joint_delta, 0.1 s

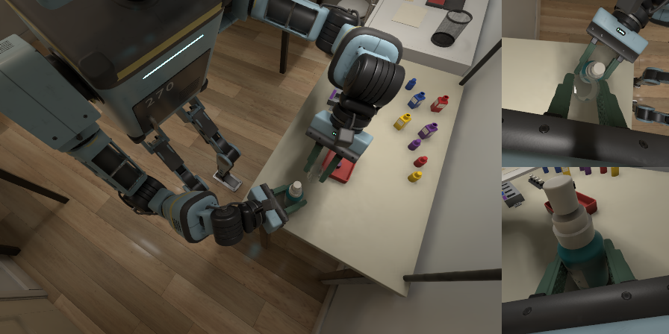R joints 42 3 -15 103 -120 68 -50, 521 5 841, 33 88 -34, 94 -35 0, 45. L joints 101 25 -60 92 88 -86 153, 539 32 969, 0 -50 -87, -100 -1 0, 30. Torso joints 388. Base. Camera 596 -216 1442, -33 31 -89, 76 65 -6

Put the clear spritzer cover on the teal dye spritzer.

R497501497493495500495489 L508470494509496496532495 B500500500
